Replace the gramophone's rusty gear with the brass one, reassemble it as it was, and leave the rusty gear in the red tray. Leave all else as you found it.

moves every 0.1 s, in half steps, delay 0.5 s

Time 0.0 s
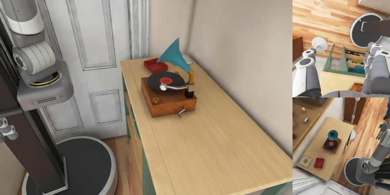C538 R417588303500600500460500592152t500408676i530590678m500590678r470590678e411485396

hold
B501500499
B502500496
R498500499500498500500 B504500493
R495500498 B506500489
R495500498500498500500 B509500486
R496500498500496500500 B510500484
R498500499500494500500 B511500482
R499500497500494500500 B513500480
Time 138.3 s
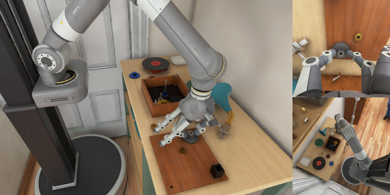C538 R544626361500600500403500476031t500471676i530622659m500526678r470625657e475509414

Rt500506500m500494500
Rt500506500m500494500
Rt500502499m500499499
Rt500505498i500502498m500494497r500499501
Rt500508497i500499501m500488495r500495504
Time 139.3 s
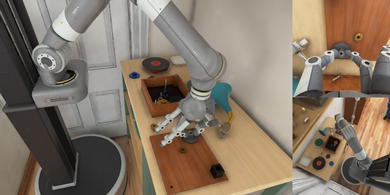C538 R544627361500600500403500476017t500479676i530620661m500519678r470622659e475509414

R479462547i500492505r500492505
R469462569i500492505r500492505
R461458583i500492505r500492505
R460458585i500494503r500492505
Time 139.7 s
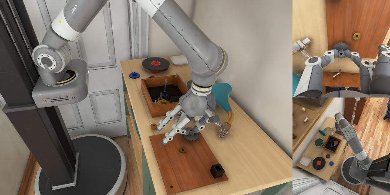C538 R543619363500600500403500476016t500479676i530610668m500519678r470613667e472506415

R462462586
R460466589
R457470592i500498501r500499500
R457474592
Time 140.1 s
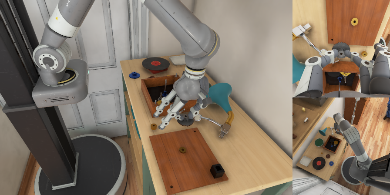C538 R536611378501600500403501476016t500479676i530601674m500519678r470603673e462497422

R460480589
R462486584i500498500r500498501
R471502566
R480522544
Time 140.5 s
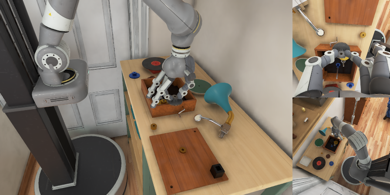C538 R527604398501600500403501476016t500479676i530598675m500519678r470598675e446489428

R491540525
R496544509
R497528501
hold
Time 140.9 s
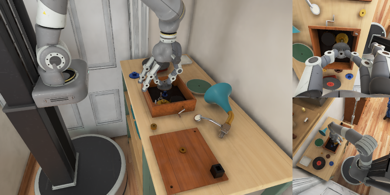C538 R520602413501600500403501476016t500479676i530595676m500519678r470597675e435485429

R500498500
hold
hold
hold
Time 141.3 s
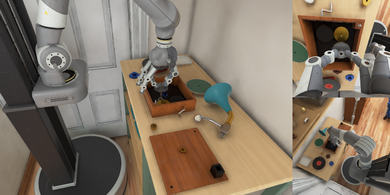C538 R519610417500600500403500476016t500479676i530595676m500519678r470596676e438486431

hold
R504516500497500503500
R506530501496500505500
R505530502
R502520501
R499520497
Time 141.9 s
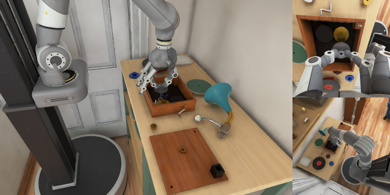C538 R519610417500600500403500476016t500479676i530595676m500519678r470596676e438486431

R500526500e516506498
R500528500
R500520500
R500510500
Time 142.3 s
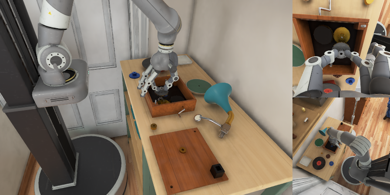C538 R520616417498600498403497476016t500479676i530595676m500519678r470596676e443488434

hold
hold
R500500500t500507498i500499501m500488496r500499500
Rt500502499i500499500m500496499r500499500
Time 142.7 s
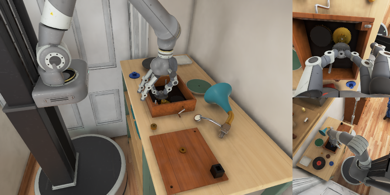C538 R520622417498600498403497476016t500479676i530595676m500519678r470596676e447490434

Rt500499500i500500499m500501500r500501500
Rt500498500i500501500m500502500r500501500
Rt500497500i500501500m500503500
Rt500496500m500504500
Rt500495500i500514493m500505500r500513492
Ri500520489r500520487
Ri500520488m500502500r500520487
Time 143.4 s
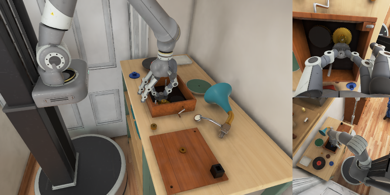C538 R520622417498600498403498476021t500477676i530596675m500521678r470597676e447490434

Ri500515490r500515489
R500496500i500511491r500510492
R500472500r500507494
R500444500
R497422501500498500500i500505496r500503498
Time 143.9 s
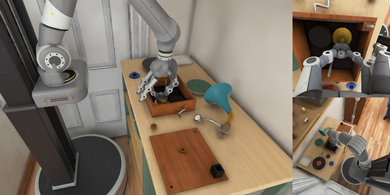C538 R520622417498600498403498476030t500473676i530613667m500526678r470613666e447490434

R495416506500496500500
R486434522500488500500
R475460541499478502500i500501499
R462486564499468502500
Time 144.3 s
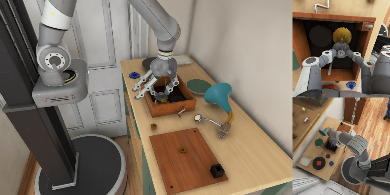C538 R520618417498600498403498476030t500472676i530621660m500526678r470622658e443488433

R452504582502460501500
R446520586502456501500
R446530586500456500500
R448536586502456501500
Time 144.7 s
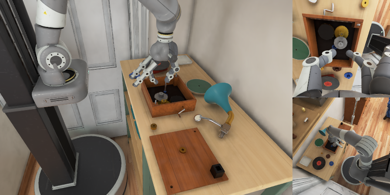C538 R516602422498600498406498467030t500472676i530625657m500526678r470625657e432484429

R448536586503456499500
R449534585503456499500
R447534584502456501500
R447536584502456501500
